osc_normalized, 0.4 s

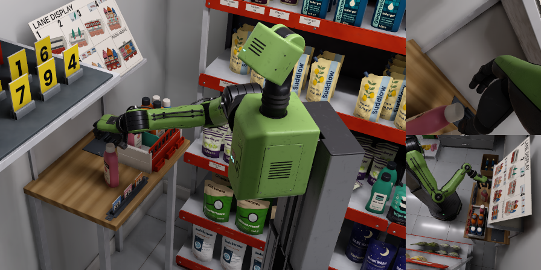R 435 -479 1071, -4 -44 -90, 81 -54 23, 57, tips 15 11 124, 24 83 125, 6 83 125, -10 40 66. Base. Camera 462 973 2125, -20 -79 -58, -98 19 7

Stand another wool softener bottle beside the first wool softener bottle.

[-0.006, -0.038, -0.181, 0.043, 0.004, -0.001, 0.13, 0.001, 0.041, 0.000, 0.000, -0.024, 0.000, 0.000, -0.023, 0.000, 0.000, 0.000, 0.000, 0.000, 0.000, 0.000]
